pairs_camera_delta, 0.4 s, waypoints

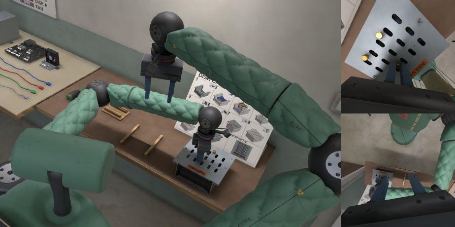R -36 -51 958, -13 78 61, -99 -16 0, 54. L 118 179 1328, -13 78 61, -9 61 -79, 13. Base. Camera 1034, 13 -78 -61

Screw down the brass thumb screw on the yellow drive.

R: position x=-1 y=+0 z=+0 | L: position x=-1 y=+0 z=-1 rotation rx=+0.0 ry=-0.1 rz=+0.1 grip=+15 | base forward=+0 left=+0 turn_left=+0.0
